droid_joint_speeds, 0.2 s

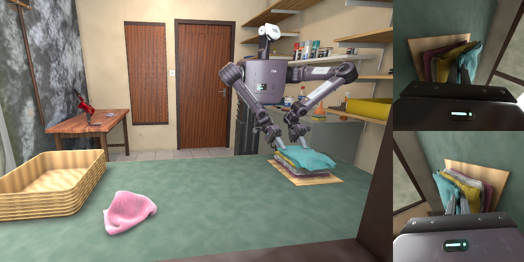R joints 93 19 -140 123 -11 -74 60, 437 -32 90, 80 20 -56, -58 0 -82, 9. L joints 95 23 -141 125 -24 -77 70, 440 87 89, 82 -9 -56, 57 -1 82, 8. Torso joints 761. Base. Camera 1345 -617 453, -95 14 -27, 14 99 0

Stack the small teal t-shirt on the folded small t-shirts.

[0.03, 0.01, 0.03, 0.03, -0.11, 0.01, 0.09, 0.75, -0.01, 0.07, 0.08, 0.03, -0.05, 0.00, -0.05, 0.75, -0.005, 0.000, 0.000, 0.00]
